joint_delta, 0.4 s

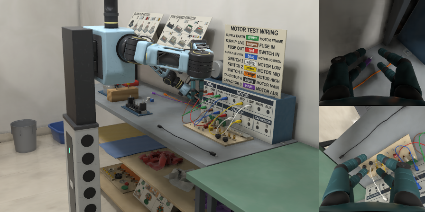R joints 77 63 -77 128 86 -95 4, 377 -208 1009, 0 0 -100, 50 86 0, 20, tips 18 -18 131, 19 18 131, -19 18 131, -19 -18 131. L joints 84 33 -138 58 68 13 132, 689 248 850, 71 -38 -59, -47 -88 0, 25, tips 18 21 131, 19 -21 131, -19 -21 131, -19 21 131. Torso joints 746. Base. Camera -537 -1624 1437, 44 86 -27, 89 -45 1

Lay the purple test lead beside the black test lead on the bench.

R500500500500500500500499t500500500i500500500m500500500r500500500 L393473600368436558515500i500500500m500500500r500500500 B500500500
